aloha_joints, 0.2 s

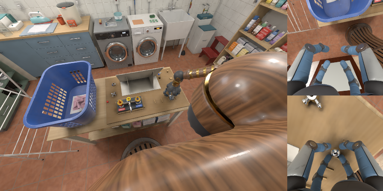R joints 88 88 -131 117 66 -56 -112, 417 -511 832, 0 0 -100, -87 50 0, 44, tips 0 -31 179, 31 0 178, 0 32 179, -32 0 178. L joints 102 100 -66 132 114 -100 144, 385 478 1307, 0 0 -100, 34 -94 0, 60, tips 0 40 178, 40 0 178, 0 -40 179, -40 0 178. Torso joints 427. Base. Head -28 58. Camera 94 -32 1657, 46 -25 -85, -47 -88 0
[1.774, 1.747, -1.155, 2.303, 1.987, -1.747, 2.521, 0.31, 0.000, 0.040, 0.178, 0.040, 0.000, 0.178, 0.000, -0.040, 0.179, -0.040, 0.000, 0.178, 1.529, 1.536, -2.284, 2.049, 1.155, -0.970, -1.957, 0.22, 0.000, -0.031, 0.179, 0.031, 0.000, 0.178, 0.000, 0.032, 0.179, -0.032, 0.000, 0.178, 0.427, 0.000, 0.000, 0.000, -0.489, 1.016]

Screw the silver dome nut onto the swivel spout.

[1.774, 1.747, -1.155, 2.303, 1.987, -1.747, 2.521, 0.31, 0.000, 0.040, 0.178, 0.040, 0.000, 0.179, 0.000, -0.040, 0.178, -0.040, 0.000, 0.179, 1.529, 1.536, -2.283, 2.049, 1.155, -0.970, -1.957, 0.17, 0.000, -0.026, 0.178, 0.028, 0.000, 0.178, 0.000, 0.027, 0.179, -0.028, 0.000, 0.178, 0.427, 0.000, 0.000, 0.000, -0.488, 1.016]
